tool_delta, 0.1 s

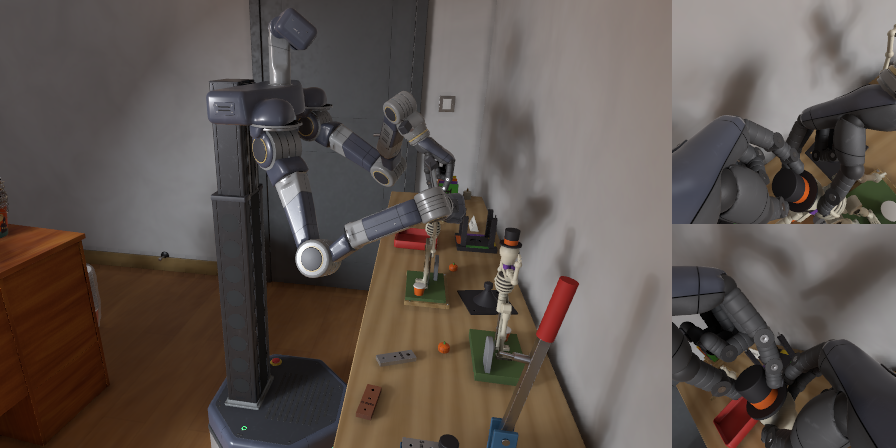R 277 384 1184, -23 41 88, 97 0 26, 30, tips 16 23 124, 23 69 125, 7 67 125, -10 43 56, -22 42 51. L 275 338 1189, 0 100 -3, -97 1 26, 5, tips -1 -33 124, 30 -60 126, 7 -45 70, -10 -41 62, -21 -40 56. Base. Camera 648, 0 35 94, 100 -1 0

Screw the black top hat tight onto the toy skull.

R500500500500500500485t504534488i498479493m499485494r500500500l500500500 L500500500500500500505t500504500i500495500m500500499r500500500l500500500
